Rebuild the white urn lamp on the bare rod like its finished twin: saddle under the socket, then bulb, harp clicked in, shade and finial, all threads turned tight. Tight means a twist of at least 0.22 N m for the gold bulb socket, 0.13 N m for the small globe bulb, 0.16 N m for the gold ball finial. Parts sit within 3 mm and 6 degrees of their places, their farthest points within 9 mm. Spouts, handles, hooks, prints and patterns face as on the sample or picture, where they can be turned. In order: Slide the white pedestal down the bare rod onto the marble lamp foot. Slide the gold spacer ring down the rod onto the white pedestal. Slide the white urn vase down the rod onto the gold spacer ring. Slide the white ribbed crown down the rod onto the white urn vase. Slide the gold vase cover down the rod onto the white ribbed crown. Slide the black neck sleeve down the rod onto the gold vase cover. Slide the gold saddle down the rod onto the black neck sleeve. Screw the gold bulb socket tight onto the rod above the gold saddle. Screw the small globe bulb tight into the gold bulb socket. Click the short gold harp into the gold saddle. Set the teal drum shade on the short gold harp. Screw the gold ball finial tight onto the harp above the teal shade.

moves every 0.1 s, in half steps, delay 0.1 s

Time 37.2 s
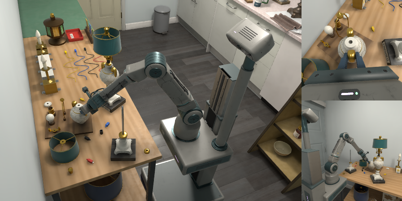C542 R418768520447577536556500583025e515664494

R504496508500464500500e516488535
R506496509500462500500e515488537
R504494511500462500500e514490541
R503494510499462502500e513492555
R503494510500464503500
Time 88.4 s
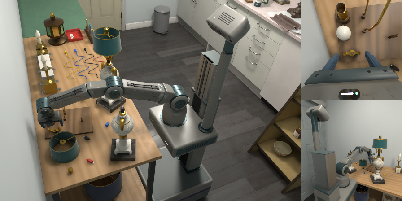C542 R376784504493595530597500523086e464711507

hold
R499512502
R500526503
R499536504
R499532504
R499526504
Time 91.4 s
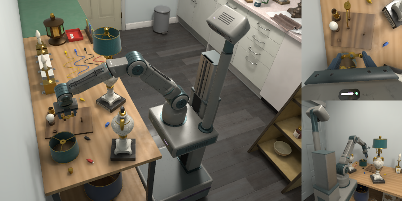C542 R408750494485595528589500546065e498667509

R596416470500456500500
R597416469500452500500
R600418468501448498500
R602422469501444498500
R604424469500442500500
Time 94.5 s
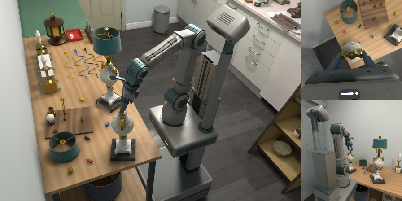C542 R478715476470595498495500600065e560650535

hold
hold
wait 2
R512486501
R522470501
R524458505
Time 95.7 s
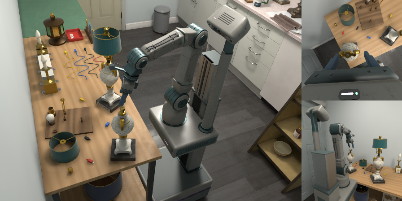C542 R472706482470595499498500600078e559650535

R388536545501510498500
R386542544501510498500
R388546545501510498500
R389548546501510498500
R391550547501512498500
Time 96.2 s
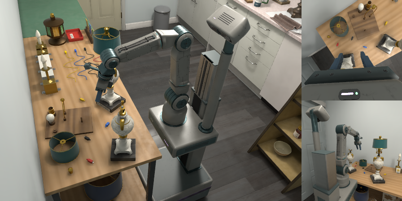C542 R445715493472596503506499600055e543649528

R391550547501514498500
R392550548501514498500
R394550550501514498500
R395550551500514497500
R395552551500514497500
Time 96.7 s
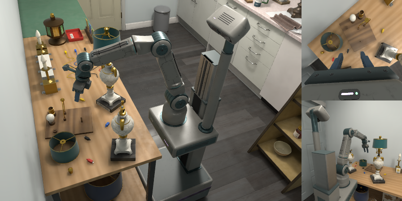C542 R417729506476597507518498598055e519655522

R396552554500514497500
R399554553498514496500
R400556555497516498500
R402560556497516498500
R405562555497514498500
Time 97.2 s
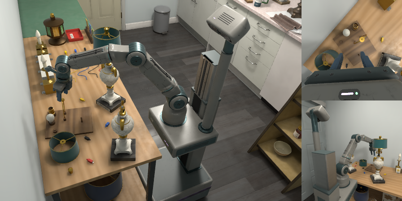C542 R391743520481598508531498595055e491670521

R409568553496512495500
R415578551498512496500
R423588547497512498500
R441592538498510499500
R458590528498508499500
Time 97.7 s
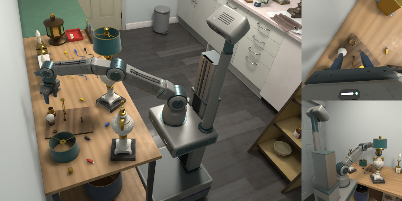C542 R369763534486599507542499591055e467698527

R476572515
R488550506499502502500
R497524500499502502500
R500508500
hold
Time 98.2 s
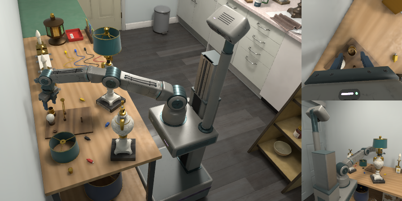C542 R364778536486599507545500589055e460713530

hold
hold
hold
R500498500
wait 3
R498514499
R497528500
R497538500
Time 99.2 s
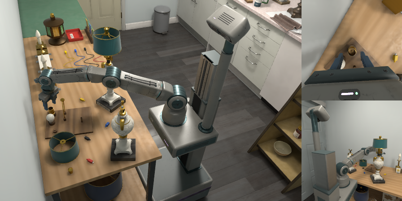C542 R364778536486599507545500589055e460713530

R499538502
R499530502
R499520502
R500510500
hold
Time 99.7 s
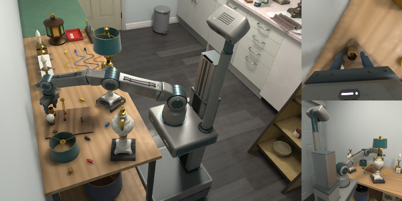C542 R363786537486599507545500589055e459716530

hold
R500500500500500500470
hold
hold
hold
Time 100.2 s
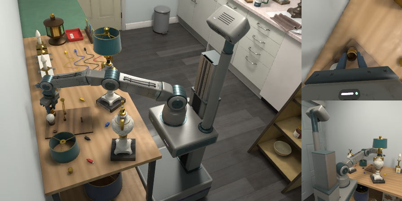C542 R364787537486599507545500589031e459716530

hold
R500500500500500500494
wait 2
R500482500
R498462499500498500500
R501444498500494500500
R504436495503486500500
R513416487504468498500
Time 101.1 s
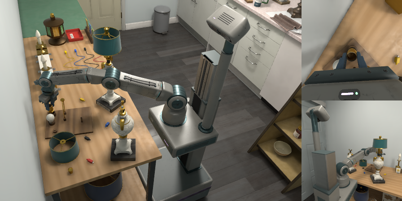C542 R364777536486599507540499592031e460713530

R527400475508448496500
R544394463509432494500
R557398453512424494500
R565408444512418494500
R569418442512414494500
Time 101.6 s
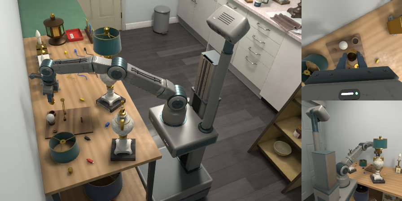C542 R373754527486599507488491599031e468696527

R571428446513412493500
R572436449513410493500
R573440450513412493500
R574444453513412493500
R572446455513412493500
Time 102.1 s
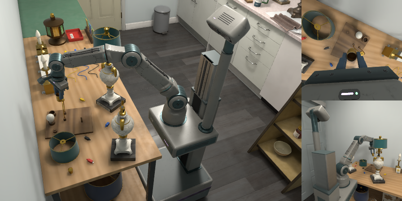C542 R392736513486599507421485559031e485675525

R574448456512412494500
R576448460512412494500
R579450462513412493500
R579452462513412493500
R581452464513412493500
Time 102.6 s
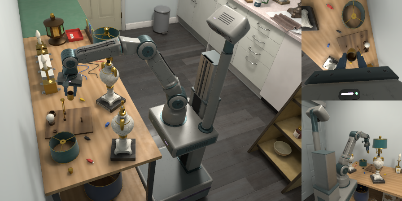C542 R412723502486599507402488481031e502662526

R584450466512412494500
R587452466512412494500
R592452465513412493500
R597452466513412493500
R602454462513412493500
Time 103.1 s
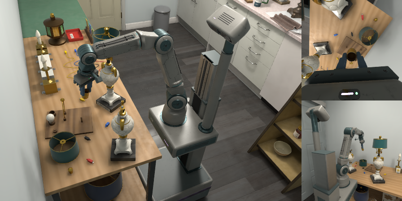C542 R435710493486599507446499416031e520654527

R609456460513414493500
R612460455512418494500
R612464455509426494500
R602476459509440494500
R584488463508454496500
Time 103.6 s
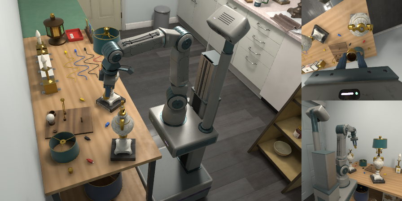C542 R463700482485599507516509402031e543649526

R560500471505468496500
R540504480501480498500
R521506489501490498500
R509504492
R504502495
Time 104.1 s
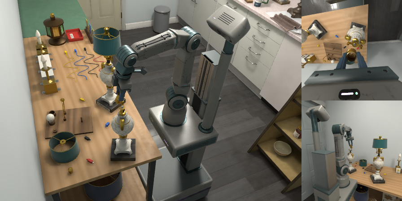C542 R476700476486599508537513408031e552649527

R501500498
hold
hold
R501490498499500494500
R502482497500500490500
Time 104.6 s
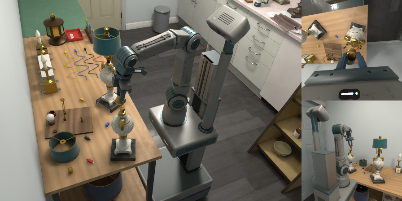C542 R476700476486599508537512408031e552649526

R502484491499502482500
R503494490501502476500
R505504496501502473500
R508512503499502474500
R508512509500502480500
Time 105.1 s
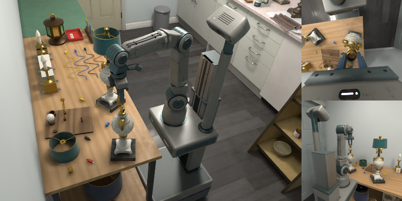C542 R477698474507599507537504407031e541650525

R504510508501502486500
R504506505
R502502501500500497500
R502500501
hold
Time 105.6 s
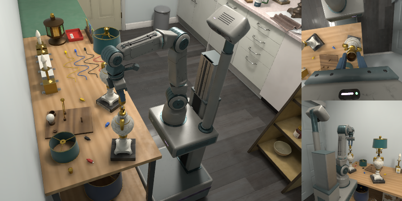C542 R478700475514599508537502407031e539650525

hold
R500500500
hold
hold
hold
R500502500
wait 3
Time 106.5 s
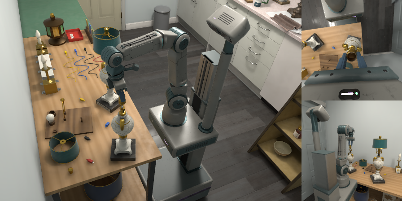C542 R478700475514599508537502407031e539650525

R502506501
R502514501
R500516500
R500514500
R500514500
R500512500498506499500
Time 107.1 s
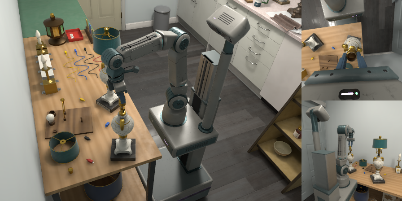C542 R478703475514599508537502407031e539650525

R500508500498536499500
R500504500500568500500
R501502498500584500500
R501502498500588500500
R501502498500588500500
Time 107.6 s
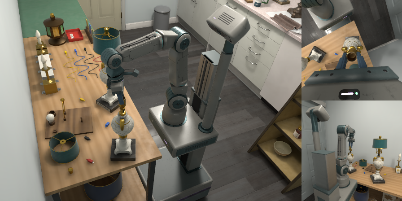C542 R478705476516599501498501400031e541650526

R501502498500588500500
R501502498500588500500
R501502498501588498500
R501502498501588498500
R501502498501588498500
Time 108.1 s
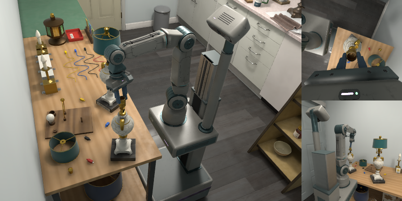C542 R478705476512599489427501432031e547649527

R501502498501588498500e535500494
R501502498501588498500
R501502498501588498500
R501502498500588500500
R501502498500588500500
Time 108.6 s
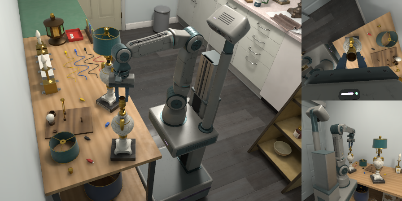C542 R478705476501599484400501505031e556649526

R501502498498588499500
R501502498498588499500
R501502498500586497500
R500502497500586497500e515502481
R500502497498588499500
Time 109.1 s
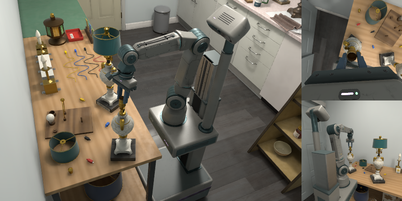C542 R478705476489599489434501575031e562650524

R500502497498588499500
R500502497498588499500
R500502497498588499500
R500502497498588499500
R500502497498586499500e490504477
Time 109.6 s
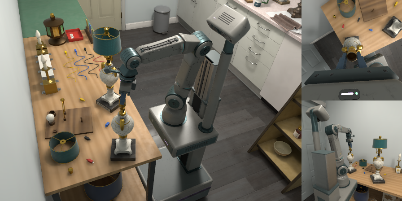C542 R478705476484599502516501599031e563651518

R500502497498586499500
R500502497497588500500
R500502497497588500500e485502476
R500502497499588502500
R500502497499588502500e490506460
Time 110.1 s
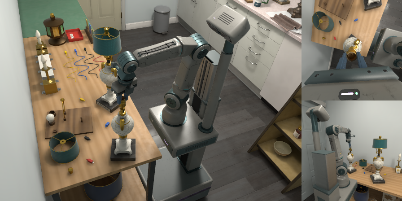C542 R478705476489599512577500564031e560651513

R500502497499588502500
R500502497499586502500
R500502497499586502500
R500504497499586502500
R500504497500574503500
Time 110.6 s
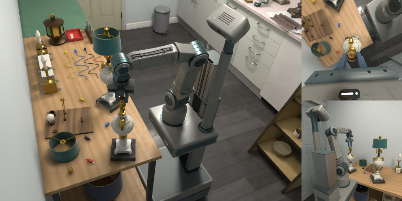C542 R478705476501599516600500490031e558654500

R500504497502558501500
R500504497502534501500
hold
hold
R500504497499498502510
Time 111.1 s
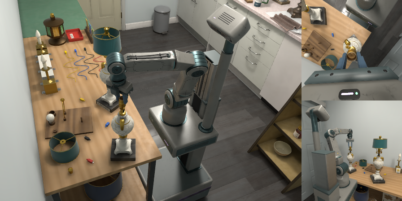C542 R478705476508599515586501449031e557659490

hold
hold
hold
hold
hold
R502498501499492502500
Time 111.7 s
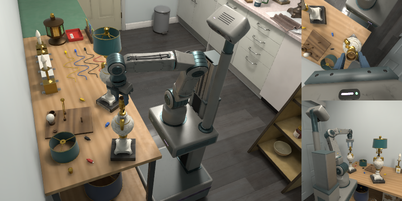C542 R478706475508599515586501449041e558659490

R500498500496452502500
R500498500493408502500
R500498503492386501500
R500498503491382498500
R500500500492380497500
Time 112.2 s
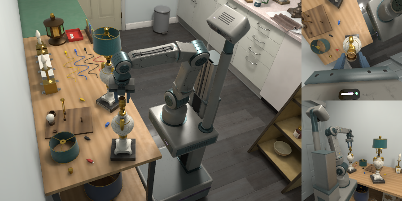C542 R479705475497599510597501523041e559652508

R500500500494380495500
R500500500495382494500e488494539
R500500500496382492500
R500500500497382490500
R500498500499380492500
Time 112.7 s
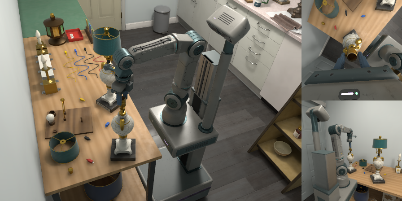C542 R479705475497600501536500593041e557650518

R499498502499380494500
R500500500501380498500
R500500500500382500500
R500500500500382500500
R500500500500380500500
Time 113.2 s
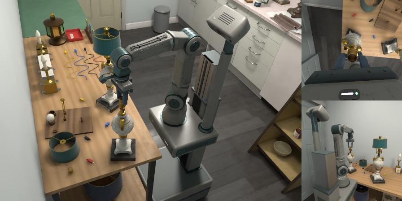C542 R478705475500600500435501576041e552649523

R500500500502380501500
R500500500502380501500
R499500502500380500500
R500500500500380500500e500500497
R500500500500382500500
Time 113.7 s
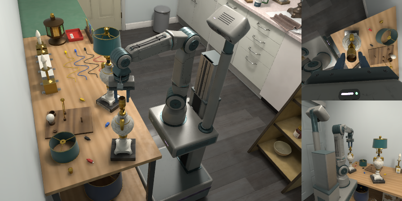C542 R478705475501600500406501467041e551649524

R500500500500382500500
R500500500500384500500
R500500500500404500500
R502500501500428500500
R500500500500456500500
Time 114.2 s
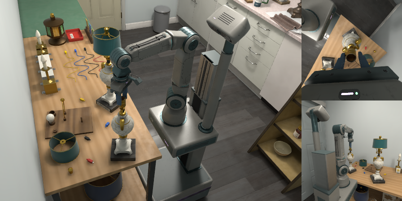C542 R478705475501600500468500405041e550649525

R500500500500476500485
R500500500
hold
hold
R500500497500500500494
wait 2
R500500497500550500500
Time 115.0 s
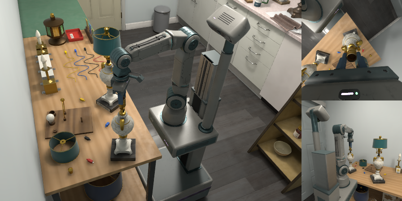C542 R478705476501600500479500402031e550649525

R500500497500598500500
R500500497500620500500
R500500497500622500500
R500500497500624500500e506500492
R500500497500624500500
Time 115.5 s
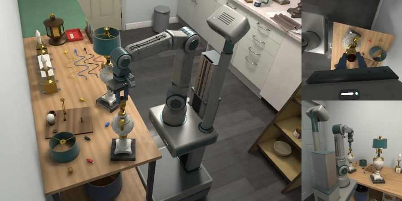C542 R478705476501600500411501454031e551649524

R500500497500624500500
R501500498500622500500
R501500498500624500500
R500500497500624500500
R500500497500622500500
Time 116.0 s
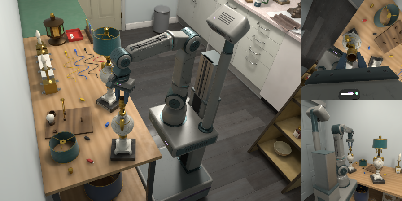C542 R478705476500600500413500549031e552649523

R500500497500622500500e506500489
R500500497500622500500
R500500497500624500500
R500500497500622500500
R500500497500622500500e509504484
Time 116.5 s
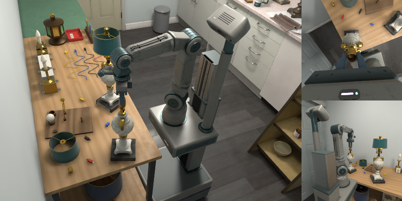C542 R478705476500600500504500600031e553649521

R500500497500624500500
R500500497500624500500
R500500497500622500500
R500500497500622500500e521506463
R500500497500622500500
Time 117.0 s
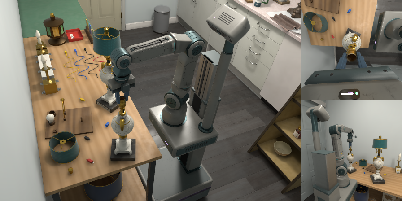C542 R478705476501600500595499532031e556651515

R500500497500618500500
R500500497500596500500
R500500497500568500500
R500500497500536500500
hold
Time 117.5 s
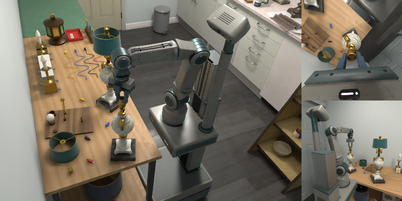C542 R478705476501600500589499454031e560653505

hold
R500500497499500502510
R500500497499500502509
hold
hold
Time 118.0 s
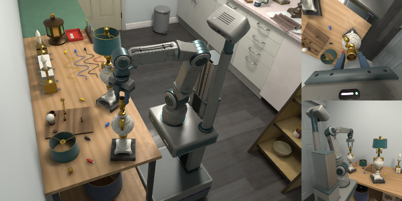C542 R478705475500600500586500449040e561654503

R500500500502492501500
R500500500502452501500
R500500500500408500500e479484554
R499500504500384497500
R500500500500380500500
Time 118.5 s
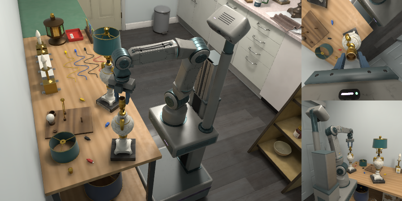C542 R478705475500600500598500480040e559652509

R501500498500382500500
R502500501500382500500
R499500502500380500500
R499500502500380500500
R500500500500382500500e494498508
